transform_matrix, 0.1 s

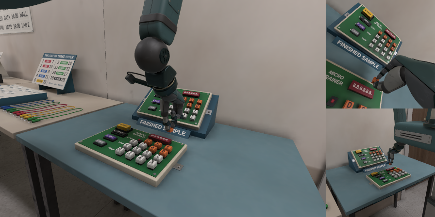R 439 -26 75, 1 3 -100, 99 -15 0, 3, tips 15 34 124, 15 61 126, 7 44 72. Base. Camera 22 -249 272, 82 50 -29, 53 -85 5
matrix: 0.148 0.989 0.008 0.439 0.989 -0.148 0.027 -0.026 0.028 0.004 -1.000 0.075; gripper: 0.003; thumb: 0.015 0.034 0.124; index: 0.015 0.061 0.126; middle: 0.007 0.044 0.072
base: 0.000 0.000 0.000

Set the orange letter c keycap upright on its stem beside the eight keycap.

matrix: 0.037 0.999 0.005 0.395 0.999 -0.037 0.032 0.018 0.032 0.003 -0.999 0.074; gripper: 0.000; thumb: 0.015 0.036 0.124; index: 0.015 0.059 0.125
